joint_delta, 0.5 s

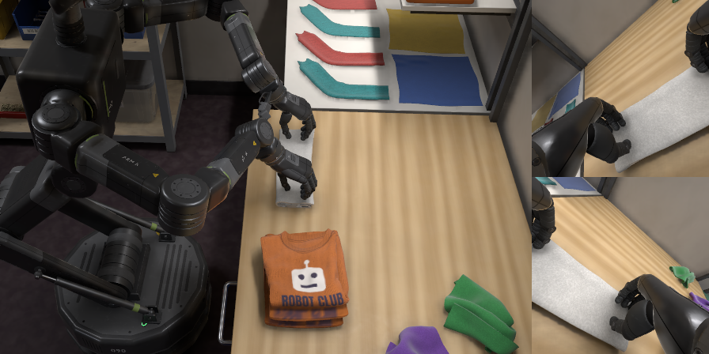R joints 88 33 -99 101 46 -68 80, 546 -98 833, -1 1 -100, 100 0 -1, 25, tips 15 27 124, 21 67 125, 4 67 125, -13 67 122, -28 69 109. L joints 87 33 -97 101 45 -70 79, 545 96 834, -1 0 -100, -100 -1 1, 25, tips 15 -27 124, 21 -66 125, 4 -67 125, -13 -67 121, -27 -69 109. Torso joints 248. Base. Camera 519 -1150 2009, -3 68 -74, 100 4 0

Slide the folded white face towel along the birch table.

R495495497498491497503501t500499500i500500500m500500500r500500500l500499500 L493498498498491503504499t500500500i500500500m500499500r500500500l500500500
